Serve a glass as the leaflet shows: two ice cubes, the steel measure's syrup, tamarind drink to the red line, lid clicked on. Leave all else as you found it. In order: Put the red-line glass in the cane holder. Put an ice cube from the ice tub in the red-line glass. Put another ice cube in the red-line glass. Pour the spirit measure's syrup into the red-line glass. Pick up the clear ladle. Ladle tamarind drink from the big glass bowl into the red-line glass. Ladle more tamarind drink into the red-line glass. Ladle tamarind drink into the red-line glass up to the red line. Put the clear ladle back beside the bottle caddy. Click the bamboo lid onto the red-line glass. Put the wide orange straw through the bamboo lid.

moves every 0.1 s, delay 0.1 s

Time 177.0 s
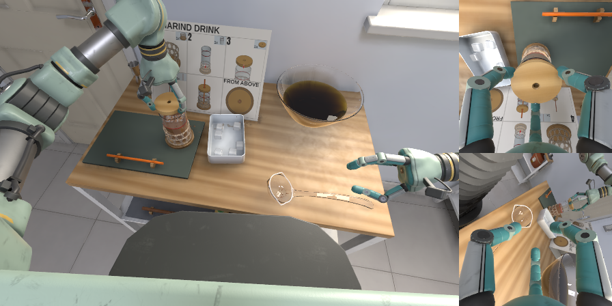C556 R576613311408538512493454589055t500465647i531518647m469518647e643572236 L458610368500600499406500465074t500547646i538478646m461477646e412569318 E503556

hold
hold
hold
L499498499
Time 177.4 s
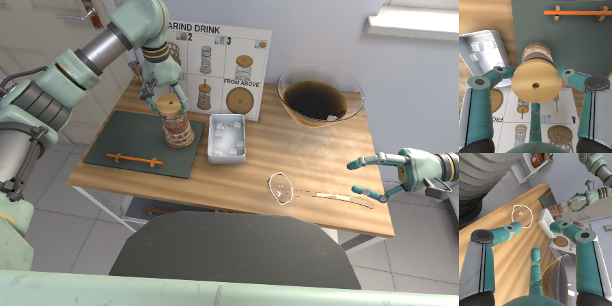C556 R576613311408538512493454589055t500465647i531518647m469518647e643572236 L459611368500600500406500465074t500547646i538478646m461477646e413570318 E503556

hold
hold
hold
hold
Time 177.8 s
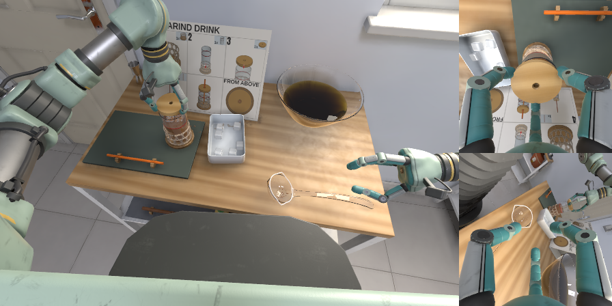C556 R576613311408538512493454589055t500465647i531518647m469518647e643572236 L459611368500600500406500465074t500547646i538478646m461477646e413570318 E503556

hold
hold
hold
hold
